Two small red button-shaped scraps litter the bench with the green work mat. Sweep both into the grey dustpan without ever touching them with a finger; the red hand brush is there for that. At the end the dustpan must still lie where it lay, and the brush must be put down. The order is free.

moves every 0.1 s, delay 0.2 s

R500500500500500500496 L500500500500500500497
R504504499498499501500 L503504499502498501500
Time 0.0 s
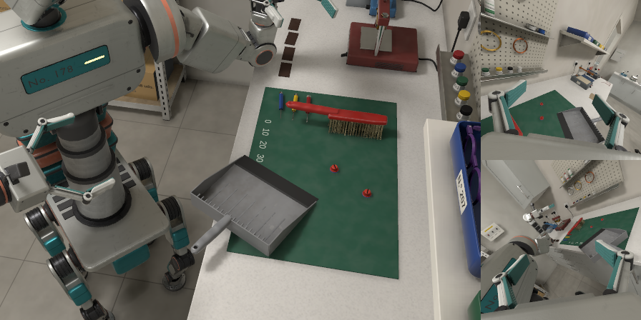C548 R425689424573519566555540427144e329746390 L538678518542517411412487455144e511751587

R511511498494498503492 L508511498505496502491
R520520495489497505500 L515520497510492504500
R528528493485496507491 L522527496513489506494
R535535491482495507500 L525532496516486508500
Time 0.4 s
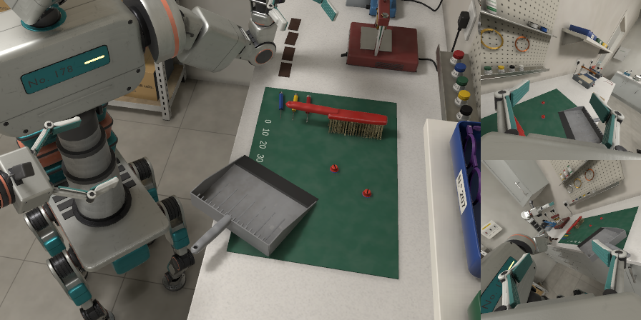C548 R427691423572523566556539427134e329745389 L539680517545520413413487452135e511750588

R539539490481494507492 L525535496516485508494
R542542489480493507500 L524537497516484509500
R544543488481492506492 L522539497515484509493
R545544488482491504500 L521540498514483510500
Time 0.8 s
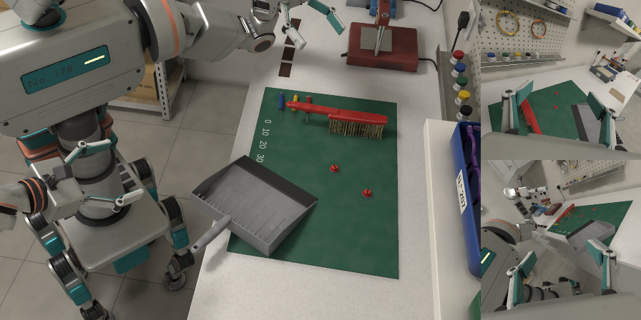C548 R441705420563544564559526423116e337733384 L549692516556541428424490435122e510742598

R546545488483491503491 L519541498513483510493
R546545489485491501500e538486505 L516542499512482510500
R546544489486491500492e539490509 L514544500512482510491e505466514
R545543489488490498500 L510547502510481510500e504465512
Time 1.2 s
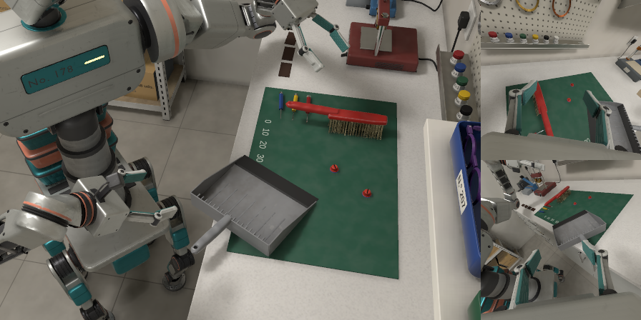C548 R456720416554559560567514427098e349725384 L555706515562558448440493420108e512733603

R544542489490491496500 L507548502509480510492e505463512
R537535491493492496497 L503546503507481508500e505466508
R527526494495495497500 L501541503505483506500e504466508
R518516496497497498500 L498536504504485505500e504465506
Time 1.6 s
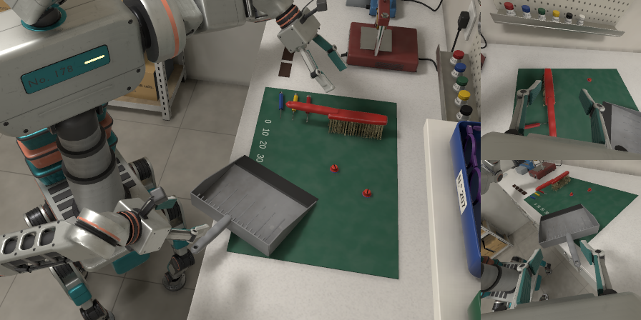C548 R470733413549564559574505433087e359723387 L558720515564569468458496409090e513724606

R511510498498498498500 L497531504503487504496e504465504
R506505498 L496527504503489503500e505467500
R503502499 L497521502502492502500e504475499
L497513501501495502500
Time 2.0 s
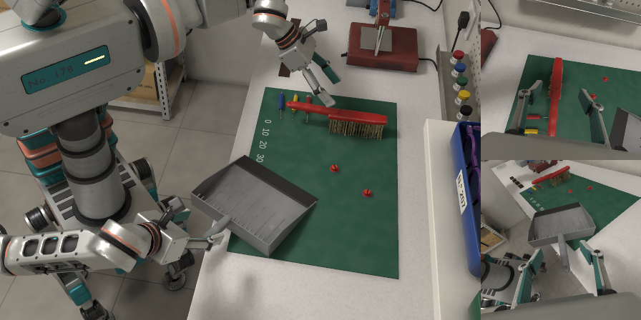C548 R476739411548565559578500437086e367723390 L558734517565574484477499403086e515709608

hold
hold
hold
hold
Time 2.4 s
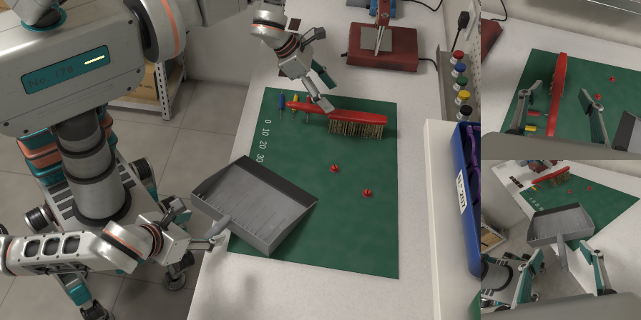C548 R476739411548565559578500437086e367723390 L557737517564576487481500402086e516706608

R503509503 L504509501
R506519507500500500497 L509519500500500500497
R510530512 L515530500e497498505
R512534514500500500489 L518533499500500500489e497499504
R511532515 L518532499
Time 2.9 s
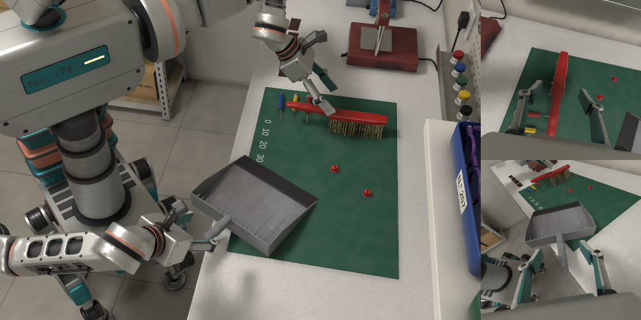C548 R478744413548565559578500437083e367726392 L560742517564576488481500402084e515706608

R510527513500500500494 L516527498499501501494
R509522512 L514522498
R508518509 L511517498
R505511506 L507510499500500500500
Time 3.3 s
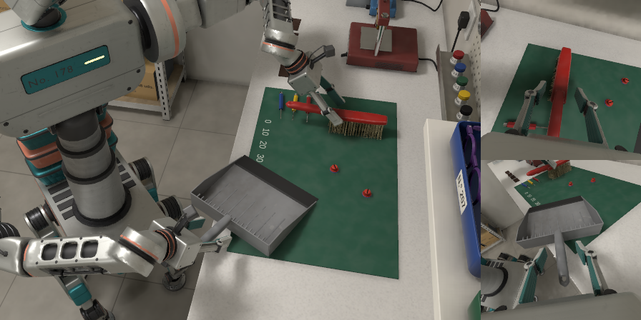C548 R482754418548565559578500437069e370731395 L566752516564576487481499402069e515706609

R502505503
hold
R499500500500500500460 L500500500500500500460
R500500500500500500460 L500500500500500500460
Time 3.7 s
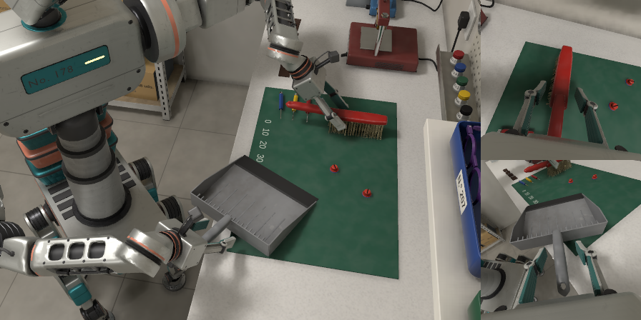C548 R483757419548565559578500437069e371732396 L567754516564576487481499402069e515706608

R500500500500500500460 L500500500500500500460
R500500500500500500460
R500500500500500500473 L500500500500500500460
L500500500500500500490
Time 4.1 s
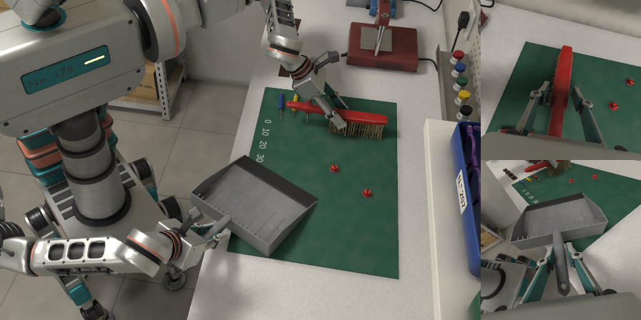C548 R483757419548565559578500437023e370732396 L567754516564576487481499402041e515706608

L500500500500500500490
L500500500500500500490
hold
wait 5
L499501500
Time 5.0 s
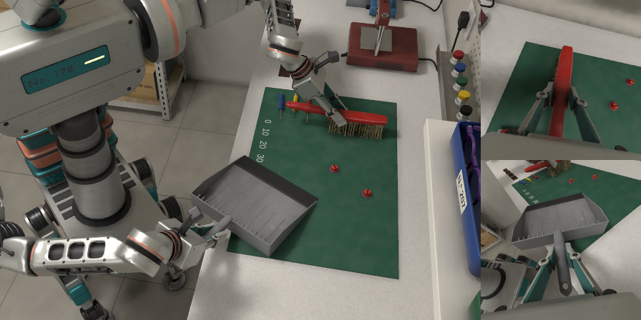C548 R483757419548565559578500437021e370732396 L567754516564576487481499402035e515706608

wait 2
R506500501500503500500 L499489499
R513500502500506500500 L499479498500501499500
R523500504500511500500 L503474490500507499500
R530500506500515500500 L507480483500514499500e500506498
R534500506500517499500 L510489475500519499500e501509497
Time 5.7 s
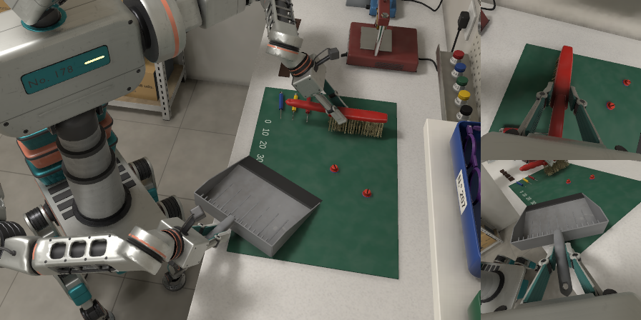C548 R486757420550565557574500433021e372733397 L567750515564576486479500402035e515706608

R534499507500517499500 L511495473500521499500e500513499
R527499506500514499500 L511498472499522499500e501510496
R520499504500511499500 L510498471499523499500e501509497
R511499503 L510499471499523500500e503505495
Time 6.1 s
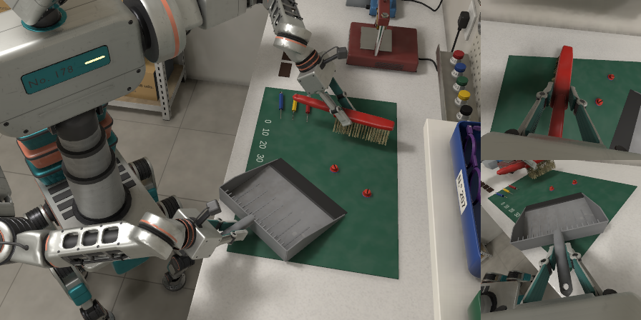C548 R497757422560565546560500420022e376735401 L571747507559576472457500410035e516709607

R505499501 L510499471500523499500
L511499472500523499500
L510500472500523499500
R500500500 L510499472499522500500
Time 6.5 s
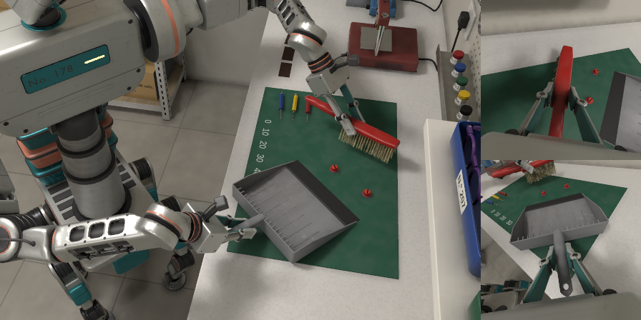C548 R500757423563565543556500417021e377735402 L574747498550576459437500423035e517710605

L510499472499522500500
L510499473499522500500
L510500475499521499500
L508499479499517499500
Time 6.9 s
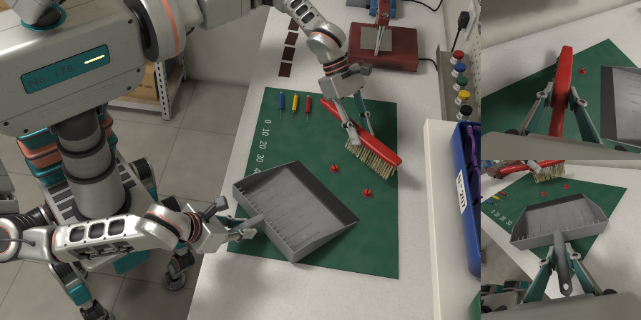C548 R500757423563565543556500417021e377735402 L578747487536576446417500445035e521705600

L506499484499512499500
L503499491
L501499496500503500500
L500499499
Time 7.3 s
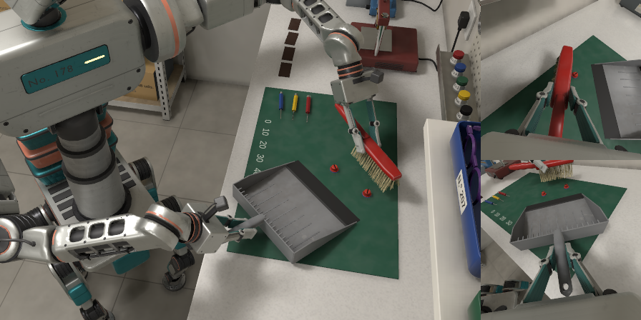C548 R500757423563565543556500417021e377735402 L580747481527576440409500460035e524700596

hold
hold
hold
hold
hold
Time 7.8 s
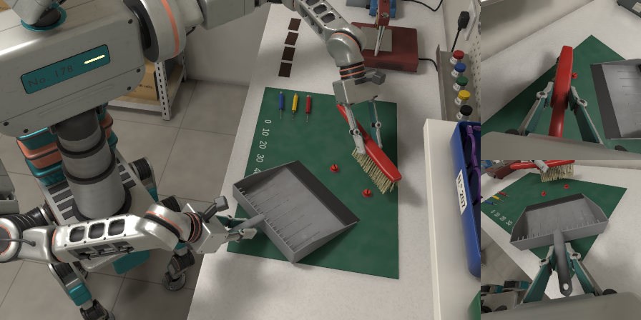C548 R500757423563565543556500417021e377735402 L580747481526576440408500461035e524700595

L500499501
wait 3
L499508500
L498517500499501500500
L495522500499502500500
L492518499499503500500
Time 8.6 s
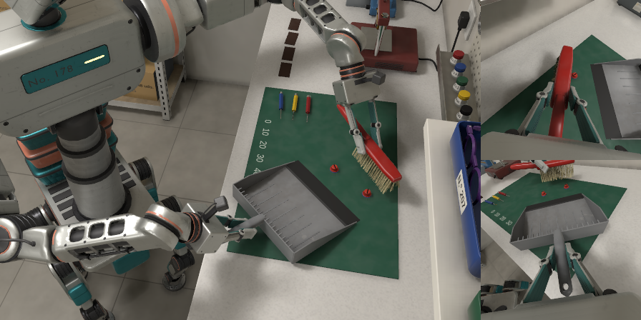C548 R500757423563565543556500417021e377735402 L580748481526576440408500460035e524700595

L481510497500505500500
L470503494500506499500
L462500491500501499500
L459499490500495500500
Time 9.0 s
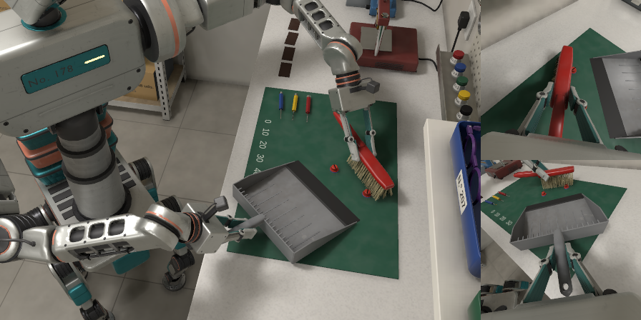C548 R500757423563565543556500417021e377735402 L575754480523576439406500465035e523702596

L460500488500488501500
L462500487500484501500
L464500485500484501500
L467500484500486501500
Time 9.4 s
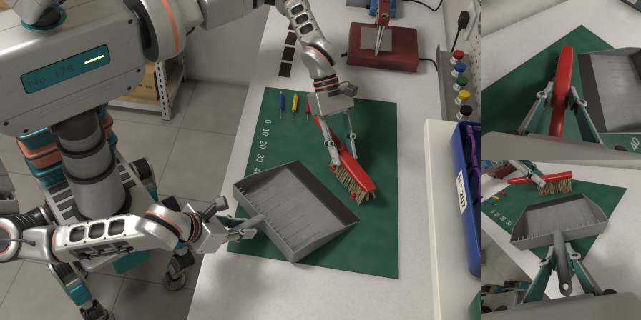C548 R500757423563565543556500417021e377735402 L562754476530575441411501455035e523702597

L472497484499491501500
L477493485
L480486487
L482480488
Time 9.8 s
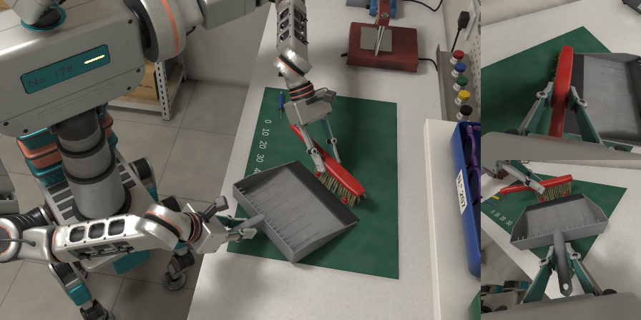C548 R500757423563565543556500417021e377735402 L553754472537575446417500444035e526697592

L490478493
L501481500
L516489510500499500500
L525496518
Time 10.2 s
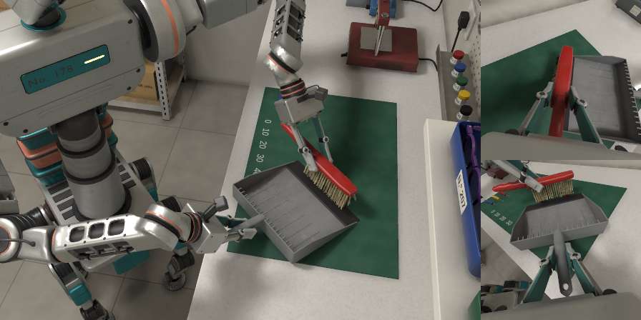C548 R500757423563565543556500417021e377735402 L548747468537576446417500444035e527692588

L529501521
L527503520
L519502513
hold
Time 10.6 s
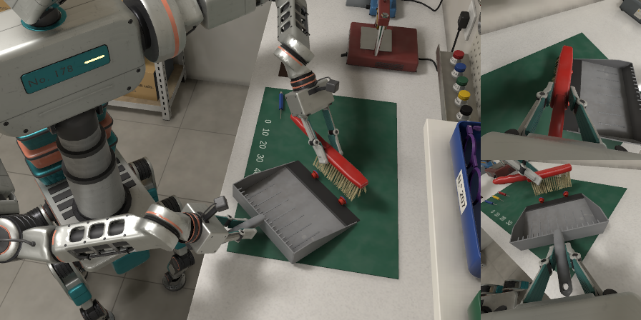C548 R500757423563565543556500417021e377735402 L556746474537576446418499443035e525698594

hold
hold
hold
L493509497
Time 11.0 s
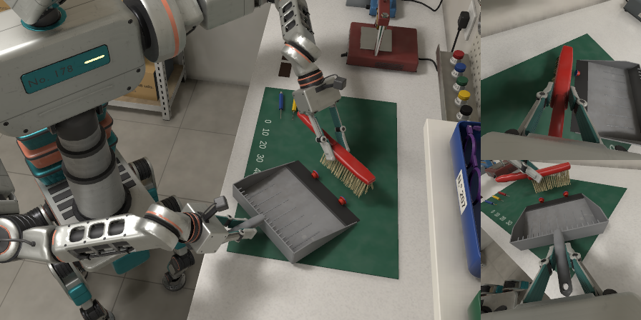C548 R500757423563565543556500417021e377735402 L559747476537576446418500443035e524700595

L486518495
L484521493
L486516493
L483508489
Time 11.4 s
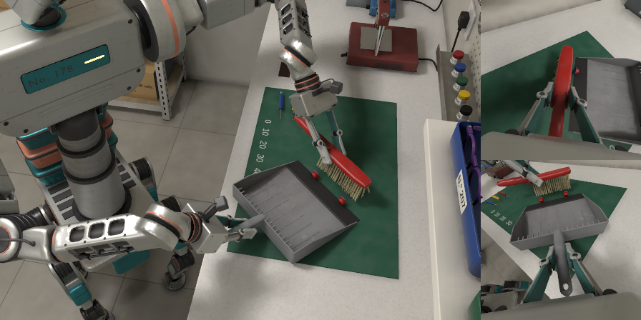C548 R500757423563565543556500417021e377735402 L556751475537576446418500443035e525699594

L476502484
L467496478e511478474
L461493473e512472467
L458494471e512470460
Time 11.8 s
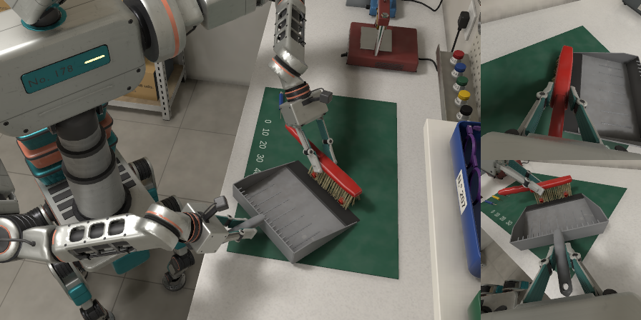C548 R500757423563565543556500417021e377735402 L548753470538576446418500443035e527694589

L459497471e511471458
L465499476
L474498482e504478470
L491489494e499485492
